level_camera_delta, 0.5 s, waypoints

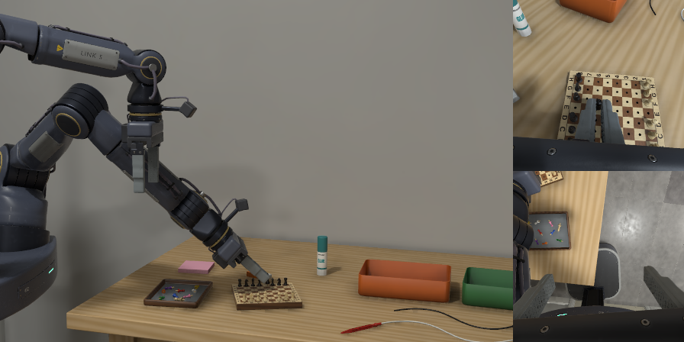R -215 259 1518, 0 100 0, -9 0 -100, 110. L 16 499 1683, 72 69 8, 11 0 -99, 6. Camera 1347, 0 15 99, 100 0 0

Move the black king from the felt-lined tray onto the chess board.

R500500500500500500500 L499506501501500501501
